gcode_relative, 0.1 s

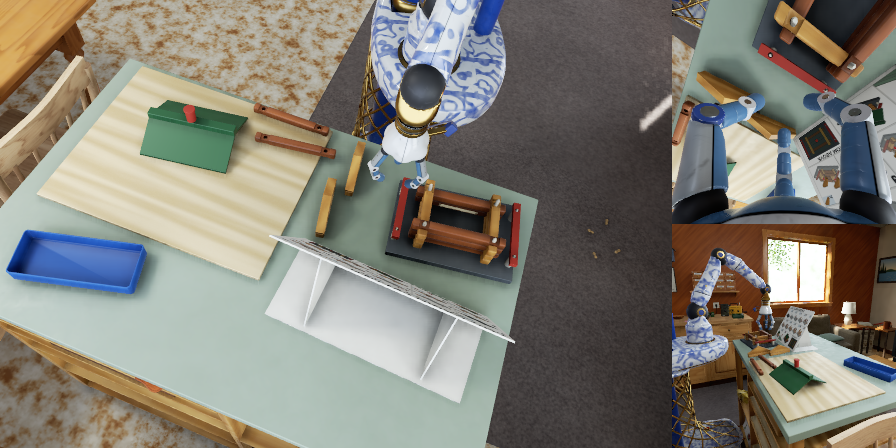R 458 -99 154, -3 0 -100, 98 -18 -3, 50, tips 0 -33 146, 29 17 146, -29 17 147. Base. Camera 1101 -265 1022, -51 5 -86, -3 100 7

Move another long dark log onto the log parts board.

G91 G1 X14.1 Y20.3 Z1.1 A0.1 B0.5 C-0.1 S50.0
